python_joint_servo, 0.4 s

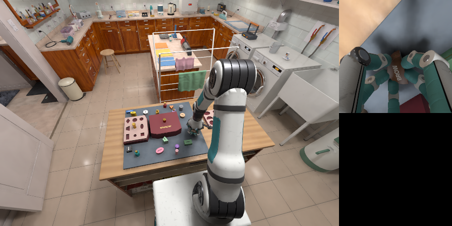R joints 13 34 119 0 27 -95, 498 -104 37, 0 0 -100, 14 99 0, 29, tips 0 -23 145, 22 -3 145, 15 14 144, -16 16 145, -17 -5 144. Torso joints 756. Base. Camera 19 171 839, 64 -12 -76, -19 -98 0
arm.servo_j([0.234, 0.600, 2.073, 0.001, 0.465, -1.661])
arm.gripper.move(0.029)
arm.move_thumb(0.000, -0.023, 0.145)
arm.move_index(0.022, -0.003, 0.145)
arm.move_middle(0.015, 0.014, 0.144)
arm.move_ring(-0.016, 0.016, 0.145)
arm.move_little(-0.017, -0.005, 0.144)
torso.move(0.756)
base.move(0.000, 0.000, 0.000)

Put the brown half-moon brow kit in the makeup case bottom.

arm.servo_j([0.275, 0.572, 2.018, -0.001, 0.550, -1.762])
arm.gripper.move(0.014)
arm.move_thumb(0.000, -0.010, 0.138)
arm.move_index(0.001, -0.008, 0.135)
arm.move_middle(-0.002, 0.008, 0.136)
arm.move_ring(0.004, 0.005, 0.134)
arm.move_little(-0.004, -0.003, 0.137)
